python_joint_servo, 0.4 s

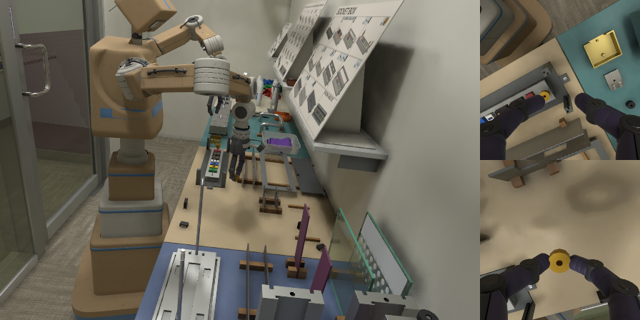R joints 115 50 -120 112 -74 9 -85, 364 -351 116, 0 -1 -100, -59 -81 1, 16, tips 0 -18 145, 0 16 145. L joints 124 18 -113 108 -69 25 48, 368 162 193, 0 0 -100, 66 75 0, 31, tips 0 24 146, 0 -24 146. Torso joints 472. Base. Camera 76 -1330 627, 26 88 -40, 96 -24 12
right.servo_j([2.002, 0.869, -2.089, 1.955, -1.294, 0.150, -1.475])
right.gripper.move(0.016)
right.move_thumb(0.000, -0.018, 0.145)
right.move_index(0.000, 0.016, 0.145)
left.servo_j([2.159, 0.316, -1.972, 1.893, -1.200, 0.431, 0.834])
left.gripper.move(0.031)
left.move_thumb(0.000, 0.024, 0.146)
left.move_index(0.000, -0.024, 0.146)
torso.move(0.472)
base.move(0.000, 0.000, 0.000)

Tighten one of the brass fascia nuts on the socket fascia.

right.servo_j([1.978, 0.682, -2.031, 2.110, -1.245, 0.133, -1.631])
right.gripper.move(0.002)
right.move_thumb(0.000, -0.001, 0.138)
right.move_index(0.000, -0.006, 0.136)
left.servo_j([2.057, 0.270, -1.923, 1.836, -1.240, 0.361, 1.353])
left.move_index(0.000, -0.023, 0.147)
